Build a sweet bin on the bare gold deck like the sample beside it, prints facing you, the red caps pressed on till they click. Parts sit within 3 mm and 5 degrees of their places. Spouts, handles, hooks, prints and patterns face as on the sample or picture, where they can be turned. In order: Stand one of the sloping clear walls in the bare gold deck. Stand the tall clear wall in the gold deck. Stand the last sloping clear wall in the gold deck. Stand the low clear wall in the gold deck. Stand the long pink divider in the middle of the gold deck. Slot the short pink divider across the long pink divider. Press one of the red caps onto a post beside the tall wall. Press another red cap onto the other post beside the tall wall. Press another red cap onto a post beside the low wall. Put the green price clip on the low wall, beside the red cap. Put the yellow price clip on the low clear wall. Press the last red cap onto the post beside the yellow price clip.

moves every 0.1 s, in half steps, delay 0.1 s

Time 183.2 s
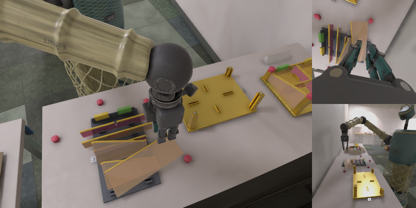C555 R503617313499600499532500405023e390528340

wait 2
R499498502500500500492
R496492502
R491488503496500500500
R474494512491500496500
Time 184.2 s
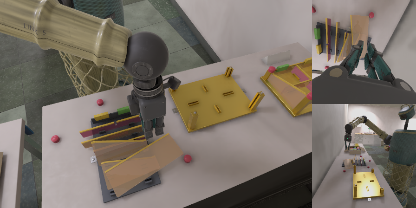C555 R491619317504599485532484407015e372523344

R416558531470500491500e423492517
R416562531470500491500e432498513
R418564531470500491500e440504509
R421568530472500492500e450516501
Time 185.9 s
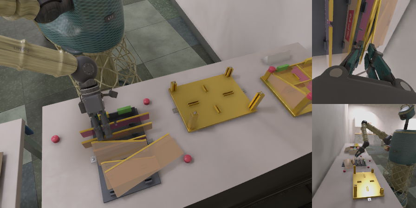C555 R451656331520578441526438426015e347537340

R512516489
R512518484
R507516485
R503516488
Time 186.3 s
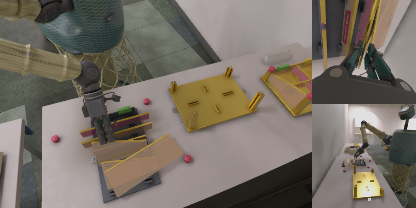C555 R453660329519578441525438426015e351538338

R504514491
R504510493
hold
R499498502
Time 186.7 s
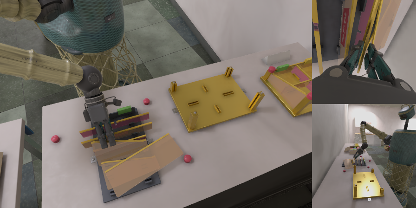C555 R453662327519578441525438426015e353540337

R499498502501500498485
hold
hold
hold
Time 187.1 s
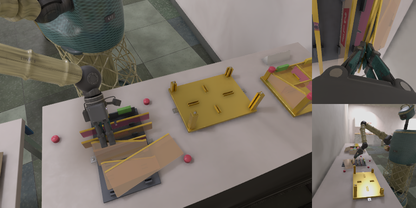C555 R453662327520578441525438426004e352540337

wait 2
R501496503
R498490506
R497482512
R495474518
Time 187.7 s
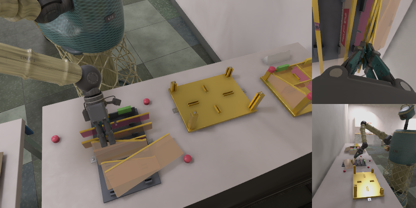C555 R453661327520578441525438426004e351540337

R493462522
R494454525e480474520
R508442522502496501500e485466526
R528436516503492502500e496458528
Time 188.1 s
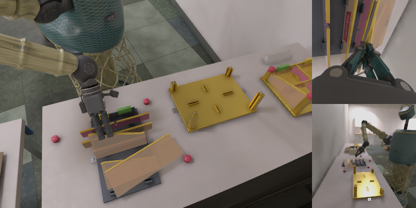C555 R452654332520578441525438426004e347535341

R549438520505486503500e516452527
R566446526507480504500e534452522
R580452530509474504500e546454520
R588458533511472505500e556458517
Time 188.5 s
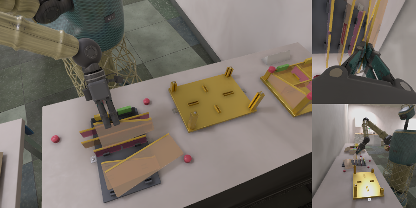C555 R461641336523581446534441426004e351525346

R594462534511472505500e562464514
R598466537511470505500e566470512
R599468538510468506500e568474508
R597472538510468506500e571482505
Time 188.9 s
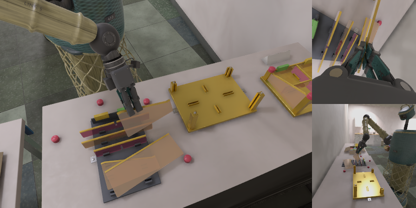C555 R481632344530586459551449431004e365516350

R599474538510468506500e572490503
R599476538509468508500e573500497
R599478538508468510500e575508494
R599480538506468509500e576516492
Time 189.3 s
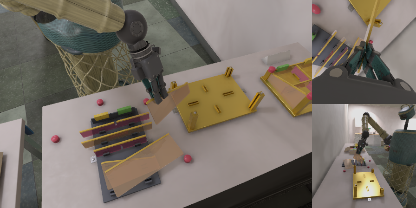C555 R506626353532591474572459444004e386513351

R600482536506470509500e580520490
R600482536508470510500e585524490
R599484538508468510500e587528494
R599486538505468510500e589532498
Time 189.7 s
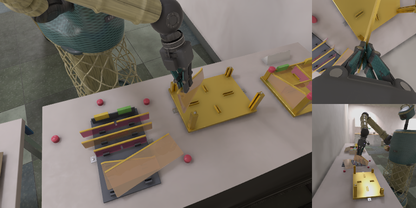C555 R525622360529594485585467458004e400517350

R600488536503468509500e594534501
R600488536503468509500e598534506
R599490538502470511500e602534515
R599492538502470511500e605538522
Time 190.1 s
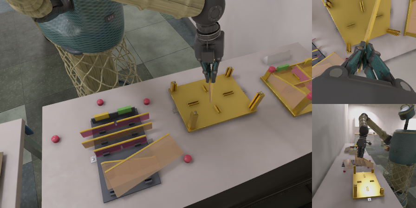C555 R547619368523597495595476479004e421524350

R601494539500468512500e606540528
R599496538500468512500
R597500538500470512500
R595502537498472511500
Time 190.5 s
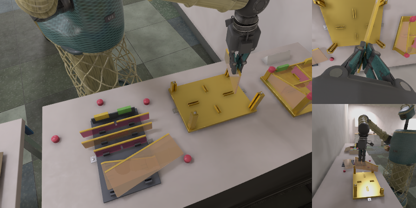C555 R569618377513599500599487502004e445532357

R588506533497474508500
R577510528497476508500e585548550
R561514523497480508500e570546543
R549518517497484505500
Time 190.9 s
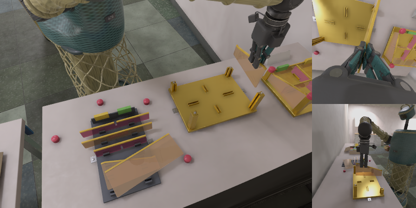C555 R590620385504600502597496525004e470545371

R535518513499490502500
R518518509499494502500
R508514503
hold
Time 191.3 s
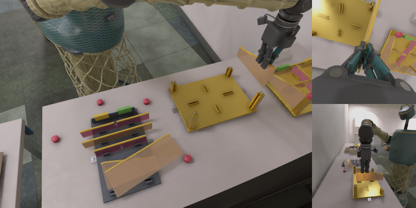C555 R596624387501600501595499531004e476549375

R500502500
hold
hold
hold
hold
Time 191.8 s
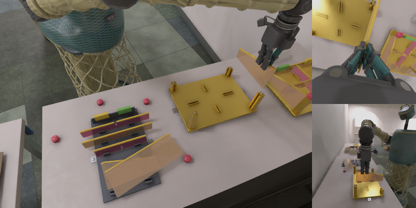C555 R596625387501600501595498531004e477549375

hold
R500506504
R498514506
R498526506
R499532502
R500530500
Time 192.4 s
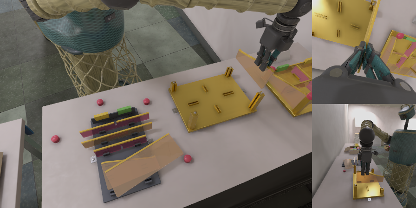C555 R596628388501600501595498531004e477550375

R500526500
R500534500
R501546498e505528492
R502548497e505532489
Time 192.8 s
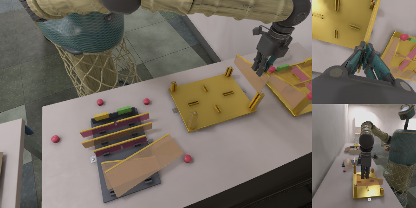C555 R596637388501600500595499531004e478555374

R501546498e503524492
R500538500
R500536500
R502546501
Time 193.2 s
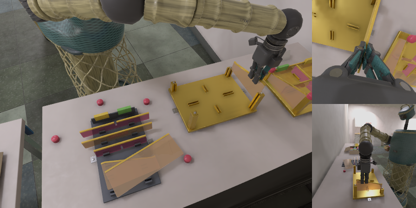C555 R596645387501600501595499532004e479559373

R500554500
R500542500
R502526501
R501512503
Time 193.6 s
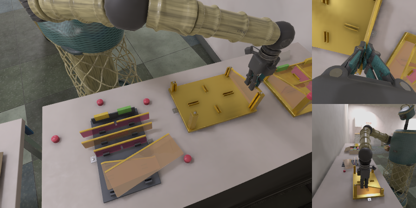C555 R596656387501600501595499532004e481564373

R502504501
hold
hold
R500500500500500500513
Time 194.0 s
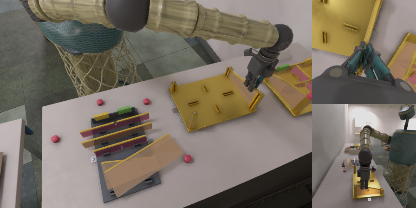C555 R596657387501600501595499532004e481564373

hold
hold
hold
hold
hold
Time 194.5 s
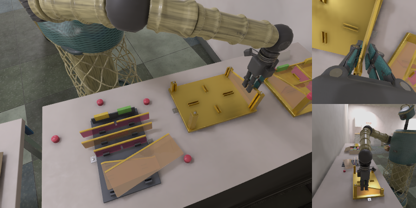C555 R596657387501600501595499532019e481564373

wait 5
R500494500
R500484500
R500468500e492488497
R497452498500502500500e489480495
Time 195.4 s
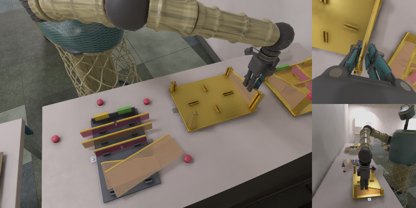C555 R596655387501600501595499532019e481563373

R481438488500506500500e475464487
R465430477500512500540
R441440462500520500540
R422460448500526500540
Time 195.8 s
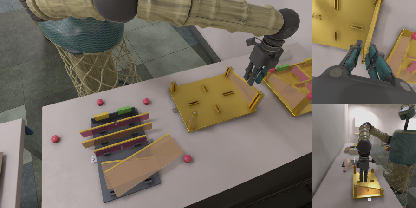C555 R591641384502600500597498525029e475555370

R415478440502528501540e423460446
R411488438502530501540e420468446
R412498437501530503535e420470451
R411502438499530502500e422474455
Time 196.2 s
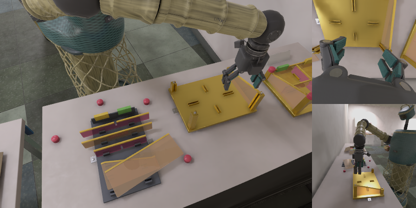C555 R572637370502600500600498504107e458545359

R411508438499530502500
R411512438502530501500
R413514439502530501500
R413516439500530500500e426488467
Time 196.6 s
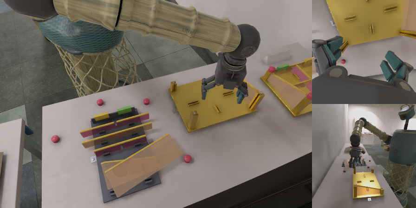C555 R550639355502600500597498478108e436538348

R415518440499530502500e426494467
R415520440501530503500
R415524440501530503500
R415524440500530500500e429498478
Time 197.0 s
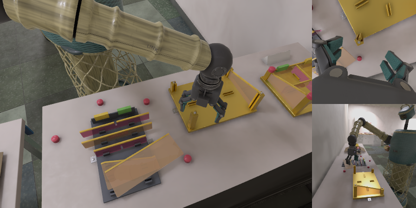C555 R534643343501600500591499459108e424537343

R416526442500528500500e428506475
R415528440501528503500e431506477
R417530440501530503500e435504482
R418532443499530502500e434508484
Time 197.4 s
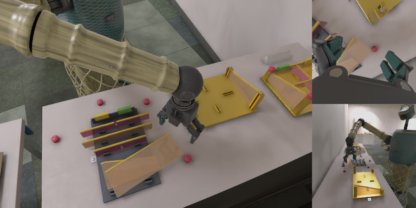C555 R515649330501600500579499439108e408537337

R417534444499528502500
R420536444500526500500
R426538448500526500500
R437538454499524502500e454518487
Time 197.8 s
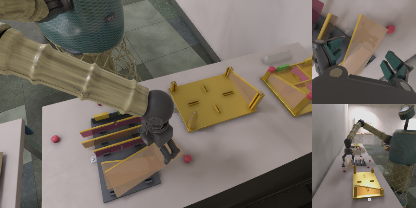C555 R497657317501600500565499424108e393540334

R454534468499516502500e469518489
R468530479499510502500
R483520489500506500500
R495510497
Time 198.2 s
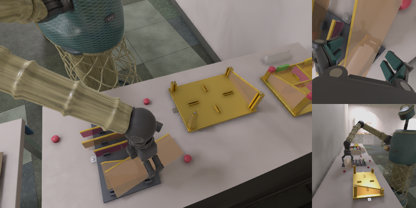C555 R487665311500600499555499417108e386543332

hold
hold
hold
R499500502
hold
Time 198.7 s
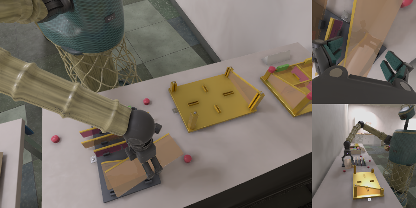C555 R487665310501600499555499417108e386544332

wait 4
R502498504
hold
hold
hold
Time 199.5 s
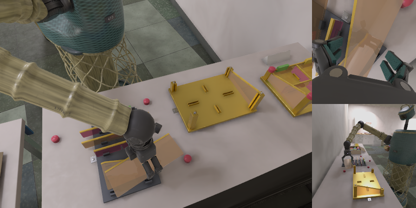C555 R487665311501600499555499417108e386544332

R500510500
R502522501501500503500
R501526503
R502524501
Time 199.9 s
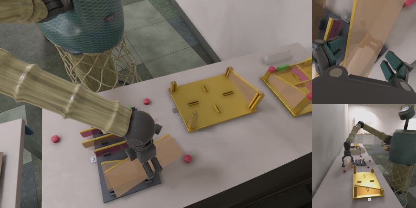C555 R487668311500600500555500417108e387544331

R500522500
R500520500
R502512501
hold
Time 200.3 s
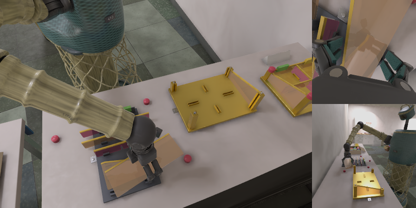C555 R487673311499600500555500417108e390546331

hold
R499498502500500500483
hold
hold
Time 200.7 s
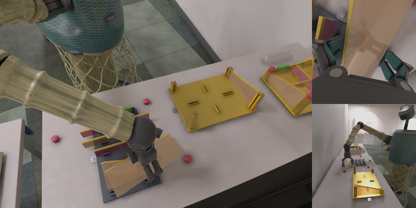C555 R487673311499600500555500417107e390547330

hold
hold
hold
R502492501
R501482503e490496501
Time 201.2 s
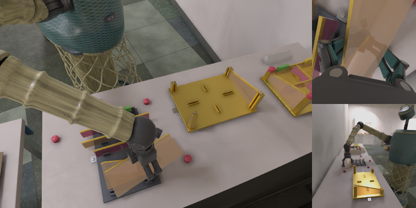C555 R487673311499600500555500417100e390547330

R501462506e483486504
R501442510498502499500e479474510
R501426524e478462516
R502418544500502500500e479456522
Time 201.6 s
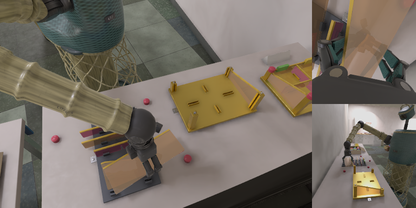C555 R487664312500600499554499416100e387543332

R504422564502504501500e485452526
R505434581502506501500e493452526
R509448594502506501500e500454526
R510460604502508501500e509456527
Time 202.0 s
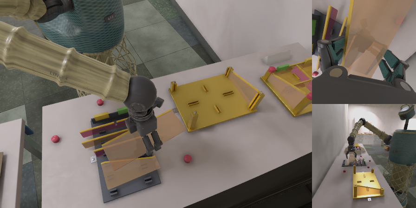C555 R488648327500600499551499414100e383533337

R509474608500508500500e516460527
R508482610500508500500e523462527
R508490610502508501500e532464528
R508498610502506501500e539466528
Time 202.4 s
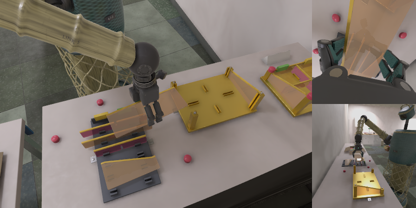C555 R490643350500600499546499411100e386523343

R510506611502506501500e545468529
R510512611502508501500e553470532
R508518610501508498500e559472533
R508522610501508498500e566474535
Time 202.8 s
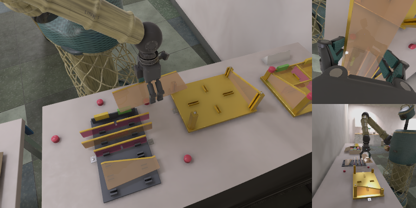C555 R492645374500600499541499409100e396516350

R509528608503508499500
R510534604502506501500
R508542598502506501500e590488546
R509550594501506498500e594494546
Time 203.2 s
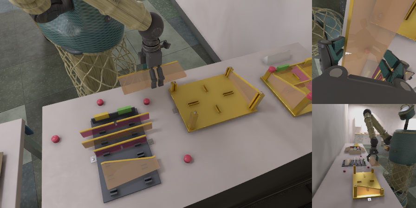C555 R494651397500600499536499407100e413509360

R507556581501506498500e592502545
R505560563
R503560540503502499500
R501554520
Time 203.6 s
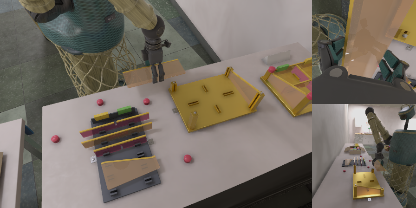C555 R495664413500600499533499405100e433509370

R500544507
R501532503e532514509
R502518501e519510503
R500508500e509504504
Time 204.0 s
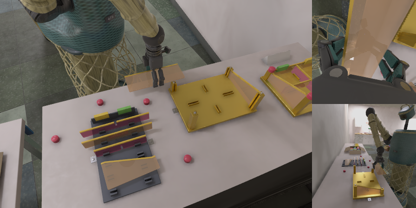C555 R495673415500600500532500405100e444513374

Re502502501
hold
hold
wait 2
R499508502
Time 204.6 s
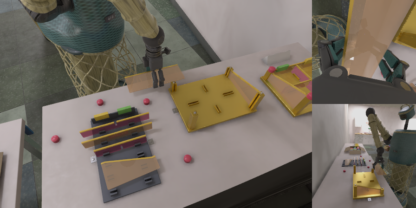C555 R495673415500600500532500405100e445513374

R499516502
R500520500
R500520500e520512506
R500520500e518512505
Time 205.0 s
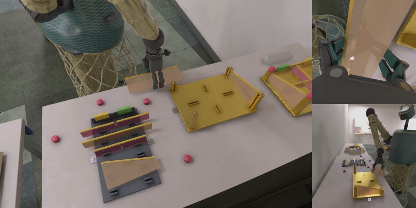C555 R495676415500600500532500405100e448514375

R500516500e516510505
R502508501e509506504
Re503502502
R500500500
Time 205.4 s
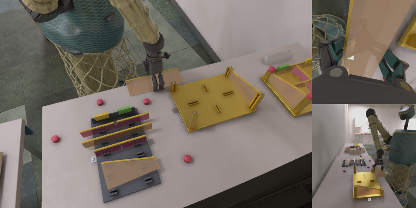C555 R495680415500600500532500405100e451516376

hold
hold
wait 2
R500502500
hold
